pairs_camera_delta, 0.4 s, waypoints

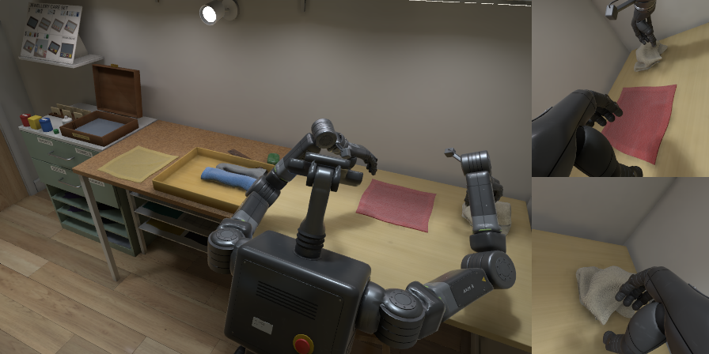R 697 76 1223, 2 79 61, 89 -30 34, 45, tips 15 17 124, 21 77 125, 4 77 125, -12 78 122, -28 80 109. L 317 -5 1228, 20 79 58, -93 33 -13, 75, tips 15 -2 124, 21 -92 125, 4 -92 125, -12 -92 121, -28 -93 108. Base. Camera 1602, -1 -84 -54

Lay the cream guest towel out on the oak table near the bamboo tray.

R: position x=+120 y=+65 z=-3 rotation rx=-1.4 ry=+22.0 rz=+14.8 grip=+1 thumb thumb_x=+0 thumb_y=-1 thumb_z=+0 index index_x=+0 index_y=+0 index_z=+0 middle middle_x=+0 middle_y=+0 middle_z=+0 ring ring_x=+0 ring_y=+0 ring_z=+0 little little_x=+0 little_y=+0 little_z=+0 | L: position x=+7 y=+5 z=-23 rotation rx=+0.8 ry=+10.2 rz=+2.6 grip=+1 thumb thumb_x=+0 thumb_y=+0 thumb_z=+0 index index_x=+0 index_y=+0 index_z=+0 middle middle_x=+0 middle_y=-1 middle_z=+0 ring ring_x=+0 ring_y=+0 ring_z=+0 little little_x=+0 little_y=+0 little_z=+0 | base forward=+0 left=+0 turn_left=+0.0
